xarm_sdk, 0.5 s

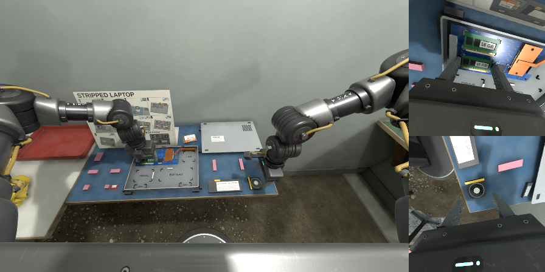R 375 -232 88, 0 0 -100, 100 5 0, 68. L 486 279 34, 0 -1 -100, 4 -100 1, 71. Base. Head 0 50. Camera 128 0 641, 64 0 -77, 0 -100 0
right.set_servo_cartesian([374.6, -231.7, 88.3, 179.7, 0.0, 92.7])
right.set_gripper_position(529)
left.set_servo_cartesian([485.5, 279.0, 33.8, 179.6, 0.0, 2.5])
left.set_gripper_position(545)
base.move(0.0, 0.0, 0.0)
head.move(0.1, 50.3)

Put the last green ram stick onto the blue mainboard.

right.set_servo_cartesian([374.3, -231.8, 88.5, 179.7, 0.0, 92.7])
left.set_servo_cartesian([485.2, 280.1, 39.5, 179.8, 0.0, 2.5])
left.set_gripper_position(549)
head.move(0.1, 50.2)
